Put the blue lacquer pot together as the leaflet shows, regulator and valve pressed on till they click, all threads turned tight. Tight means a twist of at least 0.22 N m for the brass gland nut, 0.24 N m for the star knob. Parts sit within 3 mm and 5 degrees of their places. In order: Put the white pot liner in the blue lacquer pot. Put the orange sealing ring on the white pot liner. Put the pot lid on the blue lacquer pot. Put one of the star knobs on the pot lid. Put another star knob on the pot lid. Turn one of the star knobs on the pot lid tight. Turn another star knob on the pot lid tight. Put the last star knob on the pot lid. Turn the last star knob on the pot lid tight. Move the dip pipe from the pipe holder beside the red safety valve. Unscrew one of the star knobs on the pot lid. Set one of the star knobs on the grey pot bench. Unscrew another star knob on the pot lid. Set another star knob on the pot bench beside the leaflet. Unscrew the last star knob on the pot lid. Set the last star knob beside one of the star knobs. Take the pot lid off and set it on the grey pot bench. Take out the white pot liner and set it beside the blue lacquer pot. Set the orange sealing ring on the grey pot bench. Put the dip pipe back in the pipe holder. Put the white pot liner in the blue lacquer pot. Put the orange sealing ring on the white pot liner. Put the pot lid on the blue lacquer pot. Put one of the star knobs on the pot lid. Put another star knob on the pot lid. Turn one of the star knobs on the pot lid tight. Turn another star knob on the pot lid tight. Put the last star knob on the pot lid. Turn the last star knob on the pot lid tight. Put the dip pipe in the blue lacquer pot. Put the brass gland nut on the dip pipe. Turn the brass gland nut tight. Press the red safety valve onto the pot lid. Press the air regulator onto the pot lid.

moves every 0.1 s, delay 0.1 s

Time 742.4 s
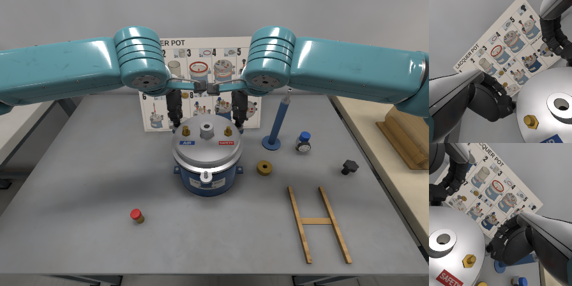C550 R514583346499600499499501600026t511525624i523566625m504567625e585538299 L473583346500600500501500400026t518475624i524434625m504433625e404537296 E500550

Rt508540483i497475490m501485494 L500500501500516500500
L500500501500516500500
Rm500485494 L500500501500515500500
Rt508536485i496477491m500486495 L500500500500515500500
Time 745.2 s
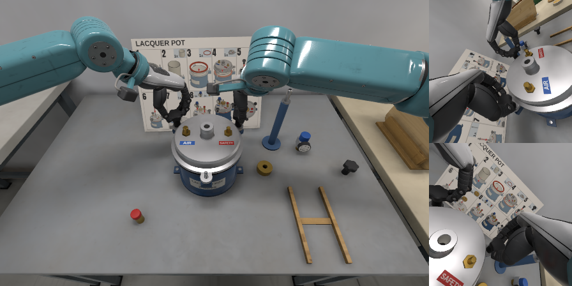C550 R513583346499600499498501600027t510525624i518567625m504567625e585538299 L473583346500600500421500439026t522475624i523433625m504435625e395540290 E500550

L500500500500507500500
L500500500500507500500
R500500500500500500500 L500500500500499500500t489462483
hold
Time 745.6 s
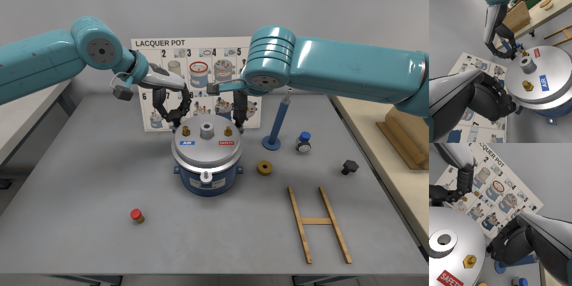C550 R513583346499600499498501600027t510525624i518567625m504567625e585538299 L473583346501600500418500442026t521475624i523433625m504435625e395541290 E500550

hold
Rt508540483i503472489m500486495
hold
R500500500500501500500i499474490
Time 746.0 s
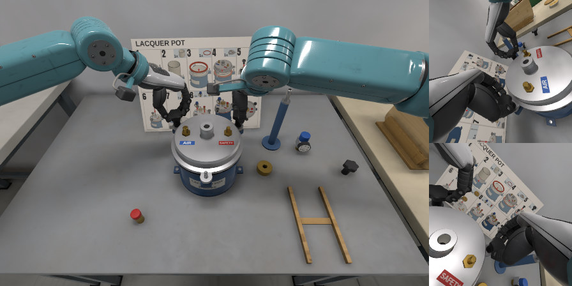C550 R513583346499600499498501600022t510526624i530560624m502568626e585538299 L472583346500600500420500440026t520475624i523433625m504434625e394540290 E500550

R499500501500506499500i492485494m501485494 Lt489462483
R501500501501512499500i492489496
R503500502501515499500t512538483i495484493
R503500502500515499500
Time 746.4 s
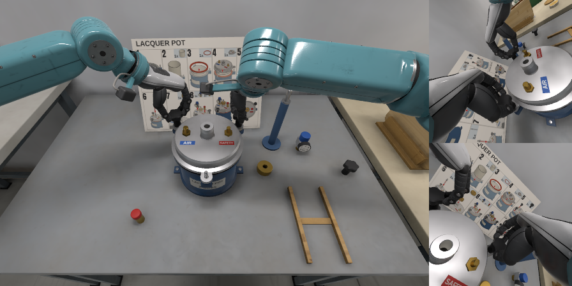C550 R513583346499600501510500599023t505528623i525562625m501570626e582538300 L473583346501600500420500440026t519475624i523433625m504434625e395541290 E500550

R504500503499516499500i495482493m503482493
R505499502499516500500
R505499502500513500500t517538483i495483493
R505500502500509499500
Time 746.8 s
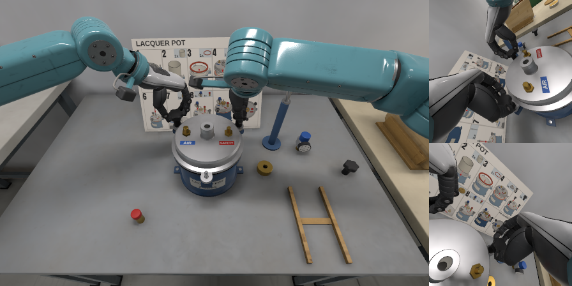C550 R513583346499600501529500596023t504528623i525562624m502570626e577538301 L473583346501600500420500440026t519475624i523433625m504434625e395540290 E500550

R505499502499508499500 Lt488463483
R505499501499508499500t519538483m502481492
R505500501499507499500
R501500500500499500500 L500500500500500500500
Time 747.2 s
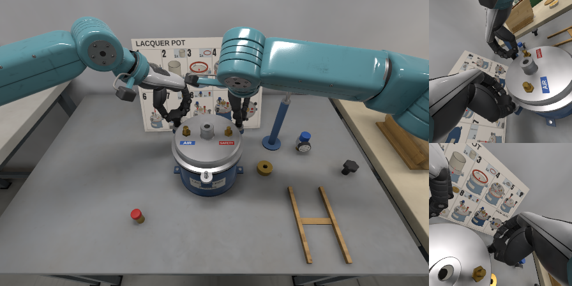C550 R513583346500600500535500594023t505528623i525562624m503570626e575538302 L473583346501600500420500440026t518475624i523434625m504434625e395540290 E500550

Rt520538482i496481492
R501500500
R501500501499501500500
Rt520538483 Li496522491m502514494
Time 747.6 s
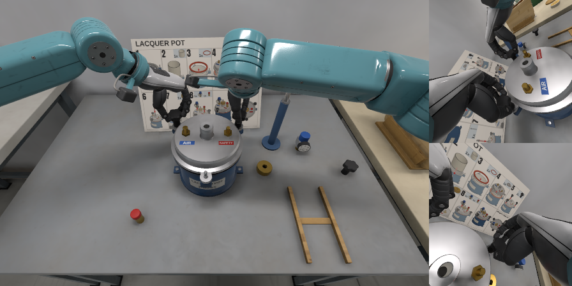C550 R513583346499600501531500595024t506528623i526562625m503570626e576539302 L473583346501600500421500439025t516475624i524435625m503433625e394541290 E500550

Rt513524493i496488496m501488496 Lt496477493i497514496m501509497
R500501501t502504499i499498499m500498499 L499501503t499496499i500502499m500502499
Rt500499500i500501500m500501500 L499501503t500501500i501500500m500499500
Rt500499500i500502500m500502500 Lt499501500i501499500m500498500
R500497500t501499500i500502500m500502500 L499497501t498501500i500498500m500498500
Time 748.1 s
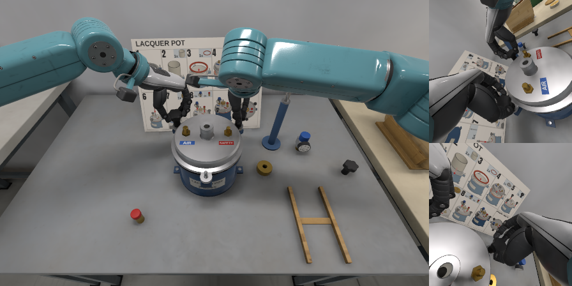C550 R513583346499600500532500595027t505525623i526564625m502571626e576539302 L473583346501600500420501440029t518477624i524433625m503432625e395541290 E500550

R500489500t501499500i500502500m500503500 L499488501t498501500i500498500m500497500
R501480500t504493500i499508500m500506500 L499479500t498506499i499493500m500493500
R504474499500499500500t508487501i498514501m501510500 L497473497500499500500t498506499i499491500m501494500
R511475498500496500500t507489501i497513501 L491472491500498500500t499504500i498494500
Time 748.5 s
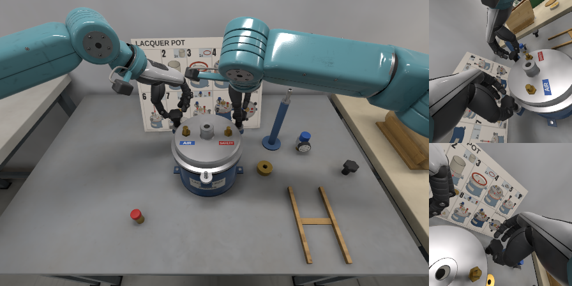C550 R513578346499600500532500595037t507521623i525569625m502576626e576535301 L472577346501600500420501440038t516481624i524428625m503427625e394537290 E500550

R524484495500491500500t505494500i497508500m501503499 L480473483500495500500t500500501i498498500
R538493492500487500500t503499500i497503500e546496483 L470476476500493501500
R547500490500484500500 L466477472500493501500i499501500
R550504490500483500500m501499500 L469480473499493500500t500499500
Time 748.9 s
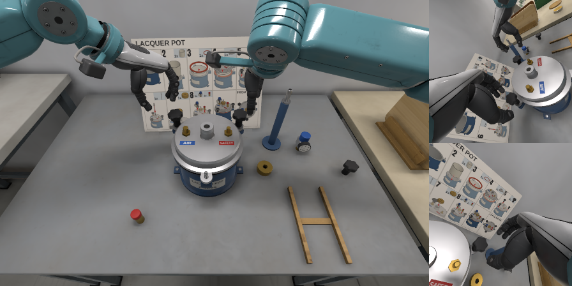C550 R528572343499600501515500599053t514513624i521580625m503581625e594534295 L461565337500600501425501433043t515482625i522424625m504425625e384533282 E500550

R551507489499483500500 L476486479499494500500
R551507489499482500500 L484491487
R552506490500482500500 L493496494
R552506490500483499500e539501453 L498499499499499500500
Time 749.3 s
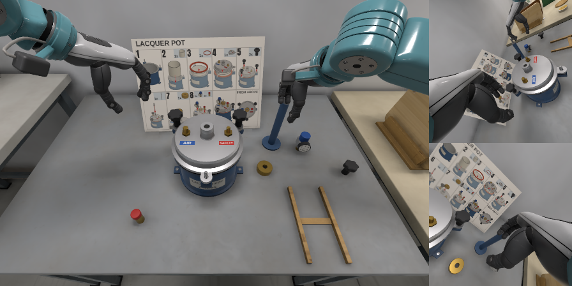C550 R549575339499600500489500599052t515513624i521580626m504580625e615538277 L454561331500600500429501429042t515482625i521425625m504425625e378532275 E500550

R552506490499483499500
R551507489499482500500
R551507489500482500500
R551509490500482500500
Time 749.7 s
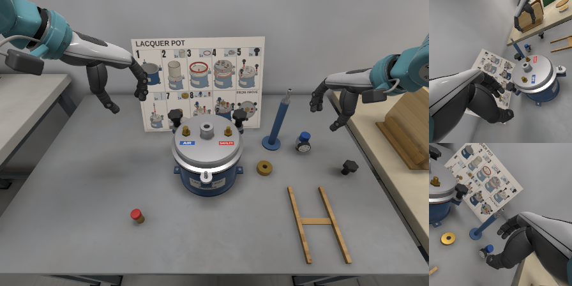C550 R568577334499600499467500594052t515513624i521580626m504580625e628538257 L454561331501600500430500429042t515482625i521425625m504425625e378532275 E500550

R550513490500483500500
R546519491500484500500 L500500500
R539526492500487499500
R531531494500489499500
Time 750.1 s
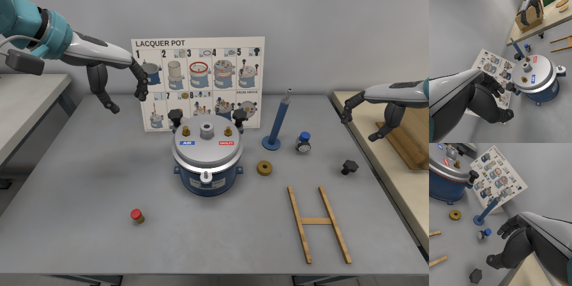C550 R590585330499600500444500583052t515513624i521580626m504580625e632538245 L454561331500600500430500429042t515482625i521425625m504425625e378532275 E500550

R523534495499492499500
R516536496499494499500
R510538498
R505536499501498500500
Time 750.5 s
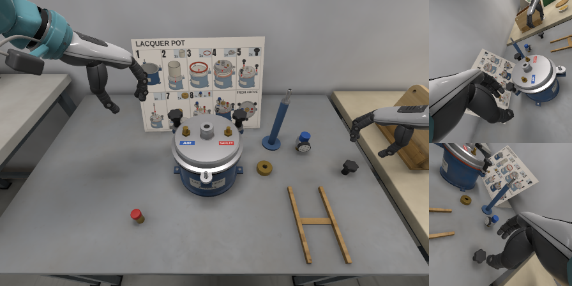C550 R598600328500600499437501578052t515513624i521580626m504580625e632541244 L454561331500600500430500429042t515482625i521425625m504425625e378532275 E500550

R502530499
R501520499
R500509500
hold
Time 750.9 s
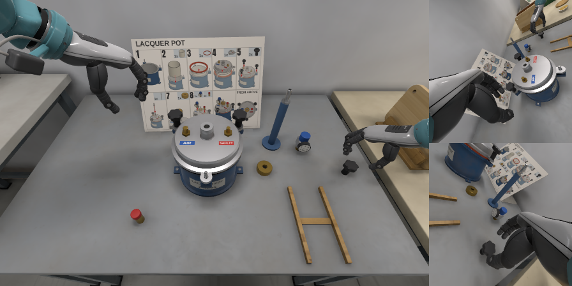C550 R598609328500600500436500577052t515513624i521580626m504580625e632543244 L454561331500600500430500429042t515482625i521425625m504425625e378532275 E500550

hold
R500500500
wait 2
R500505500t500505500i500496500m500496500
R500510501t501506500i500497500m500498500
R500514501t501518498i500489498m500494499
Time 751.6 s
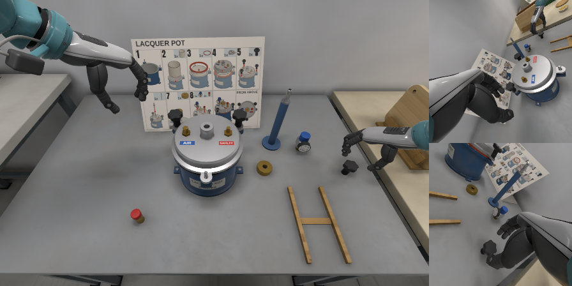C550 R598611328500600500436500577047t515516624i521578626m504578625e631543245 L454561331500600500430500429042t515482625i521425625m504425625e378532275 E500550

R500515501500499499500t500502500i500497500m500498500
R500514501t501511498i500491498m500495499
R500511502t500493501i500503501m500500501
R501507501t500495501
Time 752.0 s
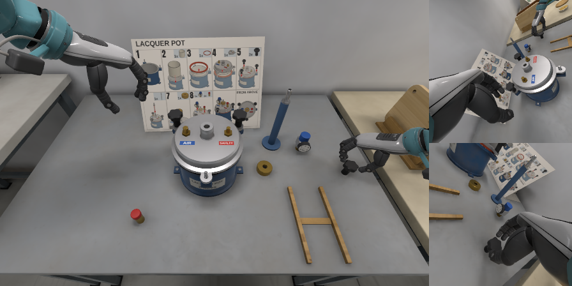C550 R598617329501600500435501576033t516525623i521571624m504574624e631545247 L454561331500600500430500429042t515482625i521425625m504425625e378532275 E500550

Rt499492501i500505501
Rt500497500i500502500
R499500500t500499500
hold
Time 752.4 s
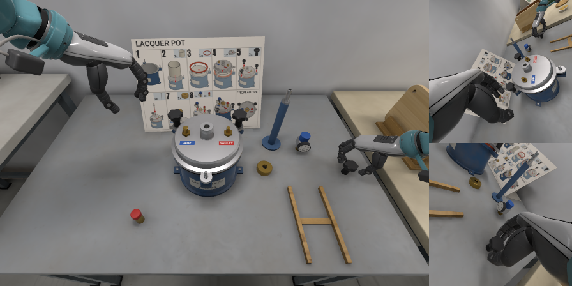C550 R598618329501600500435501576042t515518624i521576625m504575626e631545247 L454561331500600500430500429042t515482625i521425625m504425625e378532275 E500550

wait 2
Rt500505500i500495500m500495500
hold
Rt500505500i500495500m500494500
Rt500504500i500495500m500494500
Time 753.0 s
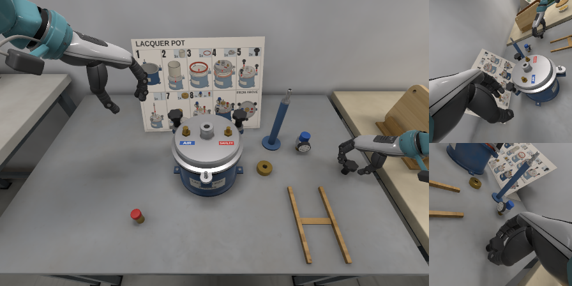C550 R598618329501600500435501576033t515522624i521571625m504570626e631545247 L454561331500600500430500429042t515482625i521425625m504425625e378532275 E500550

Rt500504500i500495500m500494500
Rt500499500i500495500m500500499
Rt500504499i500498499m500498499
Rt501512497i500495498m500497498
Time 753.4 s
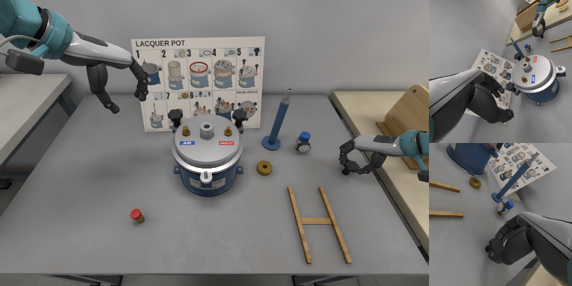C550 R598618329501600500435501576031t515521625i521567626m504568625e631545247 L454561331500600500430500429042t515482625i521425625m504425625e378532275 E500550

Rt501519495i499492497m500494498
Rt501515496i499493498
R500495500t501514497i499492498
R500486500
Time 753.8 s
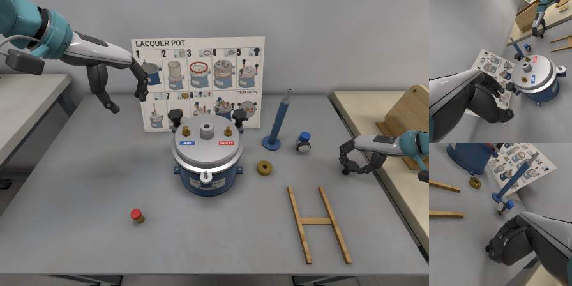C550 R598617329501600500435501576029t515524624i521568625m504568625e631545247 L454561331500600500430500429042t515482625i521425625m504425625e378532275 E500550

R498478500500499500500
R496473499
R490470498500497500500
R483470496500494500500
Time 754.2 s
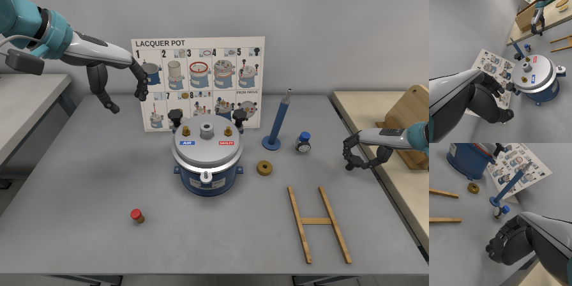C550 R597608329501600500435501576029t515524624i521568625m504568625e631543245 L454561331500600500430500429042t515482625i521425625m504425625e378532275 E500550

R473473494499491500500e500493503
R462477492499488500500e498494510
R454479490500485501500
R450482489500483501500
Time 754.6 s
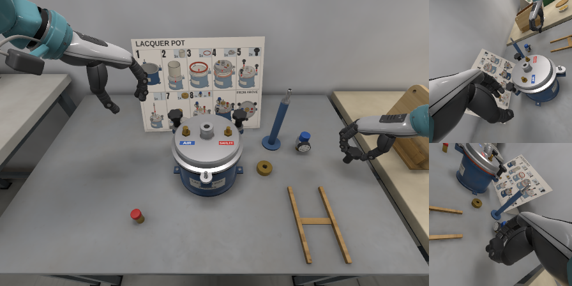C550 R584597326501600500424501565029t515524624i521568625m504568625e631540248 L454561331500600500430500429042t515482625i521425625m504425625e378532275 E500550

R449483489500483501500
R448484489499483500500
R449484489499483500500
R449484489500483501500
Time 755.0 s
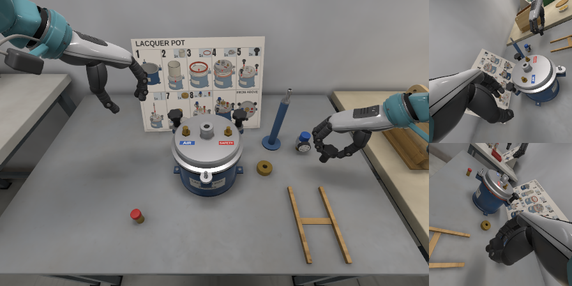C550 R560589321501600499409501541029t515524624i521568625m504568625e627541258 L454561331500600500430500429042t515482625i521425625m504425625e378532275 E500550

R449484489500483501500
R449483489500483500500e480496535
R449483489500483500500e477494536
R449484488499483501500e472495537
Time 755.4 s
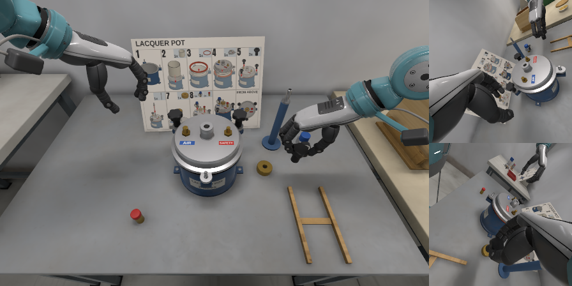C550 R538582316501600500402501517029t515524624i521568625m504568625e619540272 L454561331500600500430500429042t515482625i521425625m504425625e378532275 E500550

R449484488499483501500
R449483489500483501500
R449484489500483501500
R449484489500483501500
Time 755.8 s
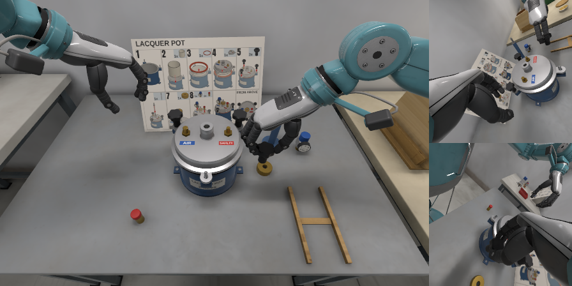C550 R516575311500600499400500492029t515524624i521568625m504568625e604539288 L454561331500600500430500429042t515482625i521425625m504425625e378532275 E500550

R451485489500484500500e456491529
R453486490500485500500e456490524 Le499497500
R461494491500487501500t500516496i500491498m500493498e462495518
R473505494500491501500
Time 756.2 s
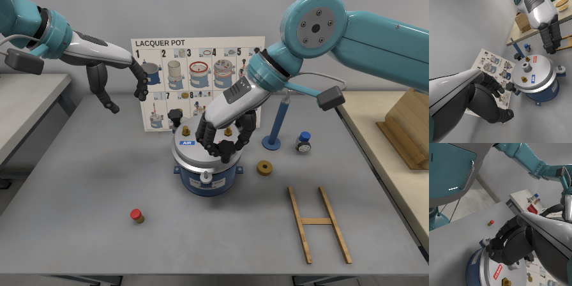C550 R497570307500600499405500470029t515524624i521568625m504568625e587535298 L454561330500600500430500429042t515482625i521425625m504425625e378531275 E500550

R485514497500495501500
R493517499
R498514499
hold
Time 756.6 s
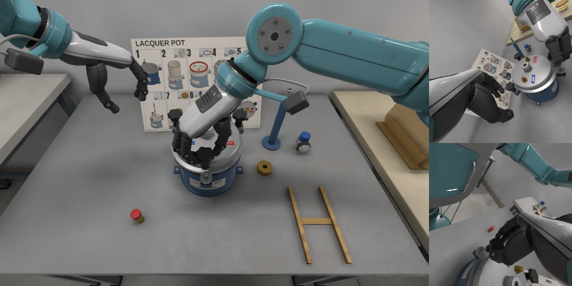C550 R493576306500600499406499466029t515524624i521568625m504568625e583539299 L454560330500600500430500429042t515482625i521425625m504425625e378531275 E500550

hold
R500500500
hold
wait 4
R501501499501499499500
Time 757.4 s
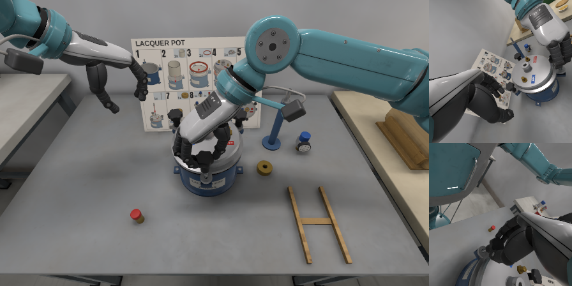C550 R493577306500600499406499466029t515524624i521568625m504568625e583539299 L454560330500600500430500429042t515482625i521425625m504425625e378531275 E500550

R501502499
R500504499
R500505500
R500505500
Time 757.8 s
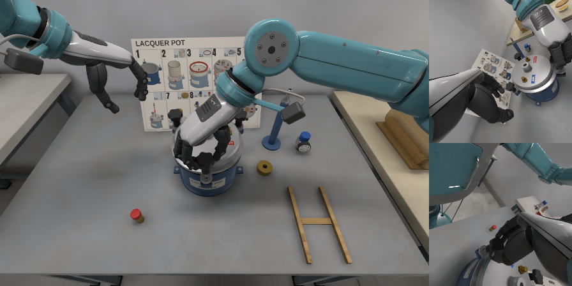C550 R493578305501600500406501465029t515524624i521568625m504568625e583540299 L454560330500600500430500429042t515482625i521425625m504425625e378531275 E500550

R500505500
R500505500
R500505500
R500505500
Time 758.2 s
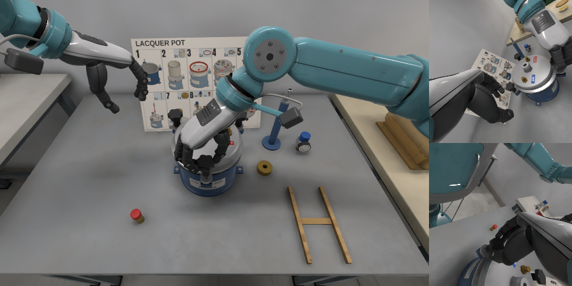C550 R493580305500600500406500465029t515524624i521568625m504568625e583541299 L454560330500600500430500429042t515482625i521425625m504425625e378531275 E500550

R500506500
R500506500
R500504500
R500500501
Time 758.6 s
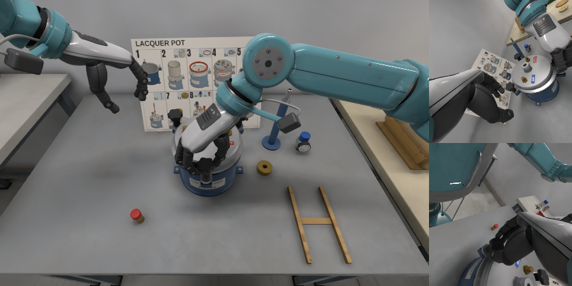C550 R493582305500600500406500465028t515524624i521568625m504568625e583542299 L454560331500600500430500429042t515482625i521425625m504425625e378531275 E500550

hold
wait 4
R500500501500508500500
R499500501500518500500
R499500501501530500500
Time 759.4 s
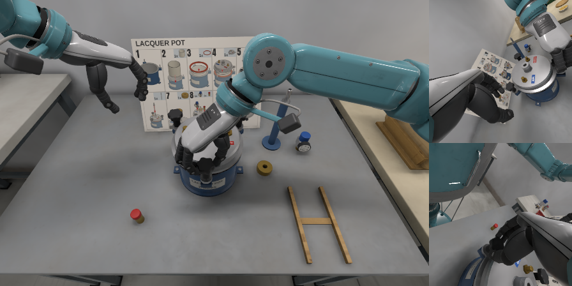C550 R493582305501600500404501472028t515524624i521568625m504568625e585541299 L454560331500600500430500429042t515482625i521425625m504425625e378531275 E500550

R499500502501541500500
R499500501500546501500e507499497
R499500501500548501500e497515501
R499501502500551501500
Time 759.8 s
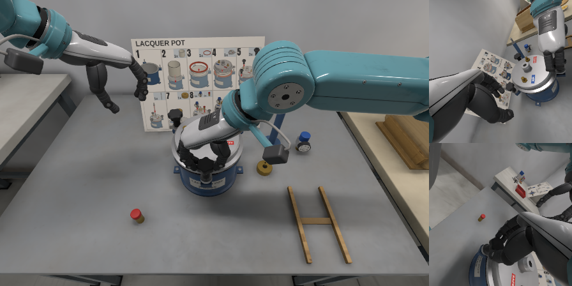C550 R493582305501600500405501530028t515524624i521567625m504568625e588541298 L454560331500600500430500429042t515482625i521425625m504425625e378531275 E500550

R499501502500553501500
R499500502500543501500
R499500502500522500500
R500500502
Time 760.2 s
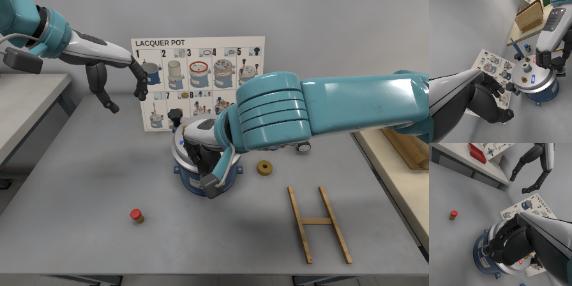C550 R493582305500600499443500582028t514524624i521567625m504567625e579541301 L454560330500600500430500429042t515482625i521425625m504425625e378531275 E500550

hold
R500500502501500500500t503517496m501493497
hold
R500500502500500500500
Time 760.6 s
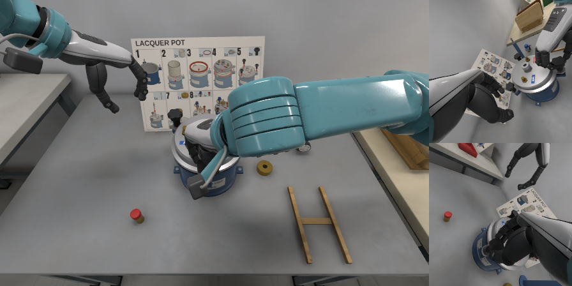C550 R493582305500600500444500583028t515523624i521567625m504567625e578541301 L454560330500600500430500429042t515482625i521425625m504425625e378531275 E500550

Rt501509499i500496499m500497499
R500501501t499500500i500499500m499500500
Rt499499500i500501500m499501500
Rt499499500i500502500m500502500
R499500502500496499500t499499500i500503500m500503500
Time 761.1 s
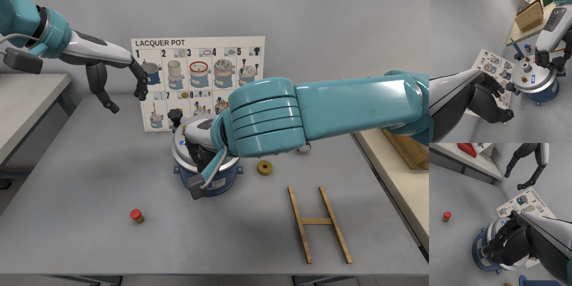C550 R493582306500600500444500583032t515521624i521567625m504568625e579541301 L454560330500600500430500429042t515482625i521425625m504425625e378531275 E500550

R498500503500488499500t499498500i500503500m500504500
R496500504500482500500t500492499i500509500m500510500
R496501505500480501500t500487499i500514500m500514500
R495500505500480500500t499481499i500518500m500518500
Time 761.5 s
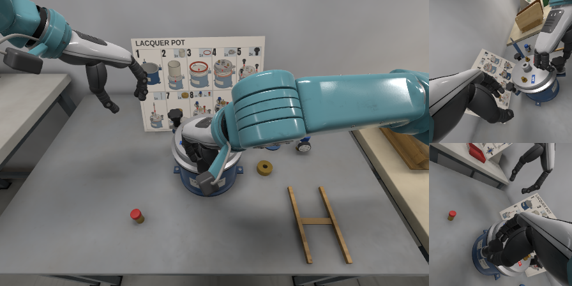C550 R491582307500600500430500571046t515514624i521574625m504575625e582542300 L454560330500600500430500429042t515482625i521425625m504425625e378531275 E500550

R494500503500480500500t500479499i500519500m500518500
R494500501500481500500t500486500i500516500m500516500
R494501501500481501500t500495500
R493500500500481501500
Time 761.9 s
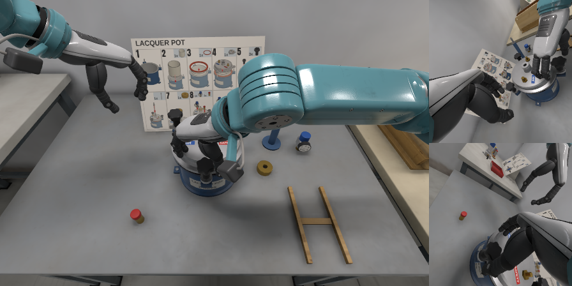C550 R489582308501600500413500548089t515493624i522597625m504597625e583543299 L454560330500600500430500429042t515482625i521425625m504425625e378531275 E500550

R493500499500481500500
R493500499500485500500t500501501
R494500501500492500500
R491500497
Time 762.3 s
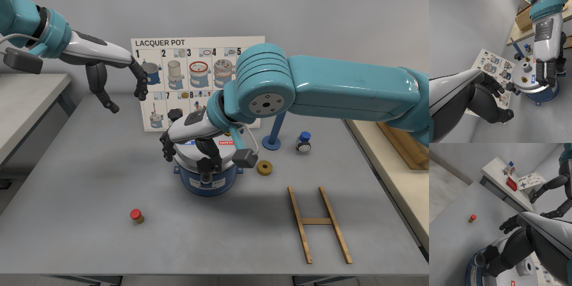C550 R486582308500600500404500526091t515493624i522599625m504599625e581543300 L454560330500600500430500429042t515482625i521425625m504425625e378531275 E500550

R487500491
R482501490t501505501e484496504
R477500496t503510502
R478500507t501513503
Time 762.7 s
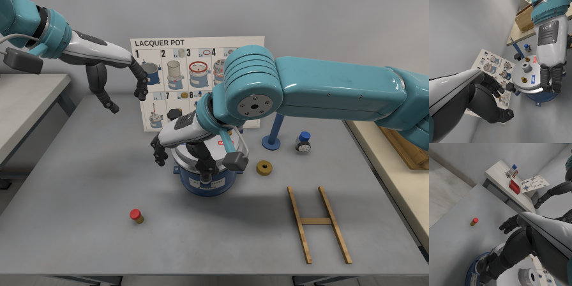C550 R480582305500600500403500525096t519485622i522599625m504599625e575543302 L454561331500600500430500429042t515482625i521425625m504425625e378531275 E500550

R485500518t497515503
R497501523t493512502
R509501523t489508501
R518501515t490501500
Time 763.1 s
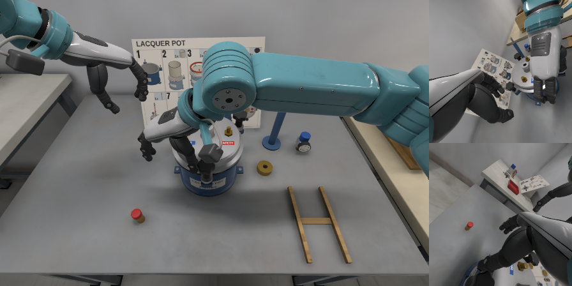C550 R476582311500600500403500526082t519502625i522599625m504599625e573543302 L454561331500600500430500429042t515482625i521425625m504425625e378531275 E500550

R522500504t494497499
R519500492t497494499
R513501483t500492499
R503501479t504491499
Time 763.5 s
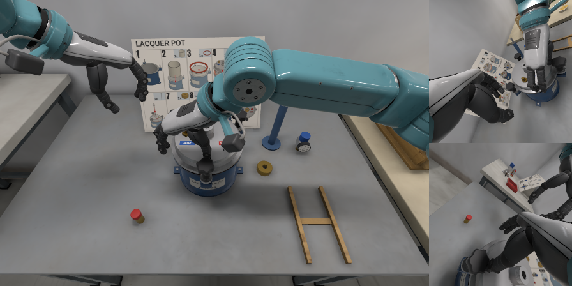C550 R484582312500600501403500525082t507502625i522599625m504599625e580543300 L454561331500600500430500429042t515482625i521425625m504425625e378531275 E500550

R492501478t508492500
R482500484t512497501
R476499494t514504503
R477500507t510511504
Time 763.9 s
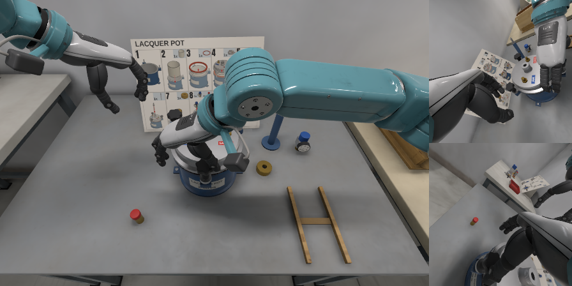C550 R481583305500600500403500525096t514482621i522599625m504599625e575544301 L454561331500600500430500429042t515482625i521425625m504425625e378531275 E500550

R484500517t503515504
R496500522t497515504e495497502
R508500523t494511502e507497499
R517502517t490505501
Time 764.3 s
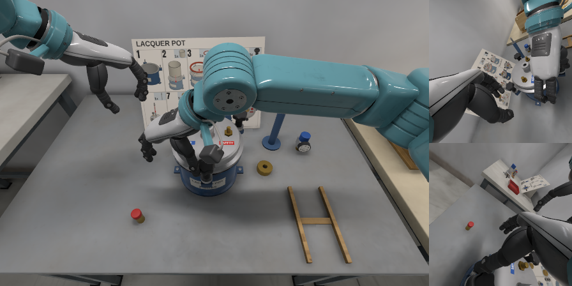C550 R476582311500600500403500526085t530499625i522599625m504599625e573542302 L454560331500600500430500429042t515482625i521425625m504425625e378531275 E500550

R522502506t489496499
R522503493t486490498
R517503483t488481498
R506503477t496477497
